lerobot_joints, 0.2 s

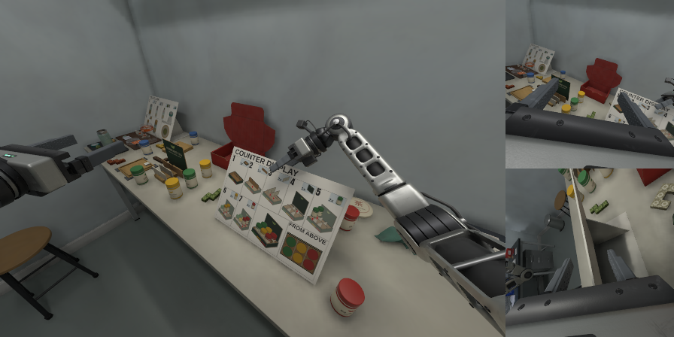R joints 55 30 -28 73 -95 89 -10, 567 -153 1049, 15 72 -68, 61 -61 -50, 64. L joints 17 22 21 136 -132 71 -7, 477 273 1206, 95 -31 -7, -32 -95 -3, 110. Torso joints 467. Base. Camera 128 -11 1358, 82 -11 -56, -13 -99 0
{"right_j1.pos": 55.0, "right_j2.pos": 29.8, "right_j3.pos": -28.4, "right_j4.pos": 73.2, "right_j5.pos": -94.9, "right_j6.pos": 88.6, "right_j7.pos": -10.1, "right_grip.pos": 58, "left_j1.pos": 17.2, "left_j2.pos": 21.8, "left_j3.pos": 20.7, "left_j4.pos": 135.6, "left_j5.pos": -131.7, "left_j6.pos": 70.9, "left_j7.pos": -7.2, "left_grip.pos": 100, "t1.pos": 467.1, "forward.pos": 0.0, "left.pos": 0.0, "turn_left.pos": 0.0}

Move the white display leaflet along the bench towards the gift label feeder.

{"right_j1.pos": 55.0, "right_j2.pos": 29.8, "right_j3.pos": -28.4, "right_j4.pos": 73.2, "right_j5.pos": -94.9, "right_j6.pos": 88.6, "right_j7.pos": -10.1, "right_grip.pos": 28, "left_j1.pos": 17.2, "left_j2.pos": 21.8, "left_j3.pos": 20.7, "left_j4.pos": 135.6, "left_j5.pos": -131.7, "left_j6.pos": 70.9, "left_j7.pos": -7.2, "left_grip.pos": 100, "t1.pos": 467.1, "forward.pos": 0.0, "left.pos": 0.0, "turn_left.pos": 0.0}
